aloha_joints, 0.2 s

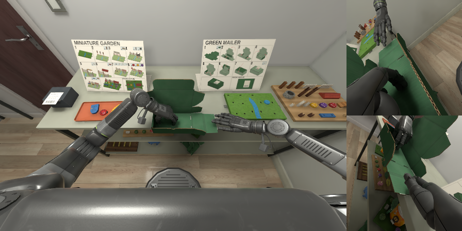R joints -4 72 -22 109 108 -32 -61, 354 -297 797, 13 18 -97, 54 81 23, 21, tips 56 104 74, 28 142 98, 7 137 116, -17 144 99, -40 122 85. L joints 36 25 -44 100 67 -79 -43, 396 37 817, 1 0 -100, 1 100 0, 62, tips 15 -8 124, 24 -85 125, 6 -85 124, -10 -41 66, -21 -39 60. Torso joints 303. Base. Head 0 55. Camera 75 -2 1382, 55 0 -84, 0 -100 0
[0.625, 0.430, -0.771, 1.740, 1.165, -1.380, -0.751, 0.64, 0.015, -0.008, 0.124, 0.024, -0.085, 0.125, 0.006, -0.085, 0.124, -0.010, -0.041, 0.066, -0.021, -0.039, 0.060, -0.077, 1.264, -0.391, 1.899, 1.878, -0.565, -1.062, 0.22, 0.056, 0.104, 0.074, 0.028, 0.142, 0.098, 0.007, 0.137, 0.116, -0.017, 0.144, 0.099, -0.040, 0.122, 0.085, 0.303, 0.000, 0.000, 0.000, -0.001, 0.960]

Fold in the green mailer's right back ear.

[0.619, 0.427, -0.787, 1.721, 1.143, -1.378, -0.756, 0.65, 0.015, -0.008, 0.125, 0.024, -0.086, 0.125, 0.006, -0.086, 0.125, -0.010, -0.041, 0.065, -0.021, -0.039, 0.060, 0.012, 1.238, -0.357, 1.797, 1.971, -0.764, -1.185, 0.30, 0.056, 0.104, 0.075, 0.027, 0.143, 0.098, 0.005, 0.151, 0.104, -0.018, 0.144, 0.098, -0.040, 0.122, 0.086, 0.303, 0.000, 0.000, 0.000, 0.000, 0.959]
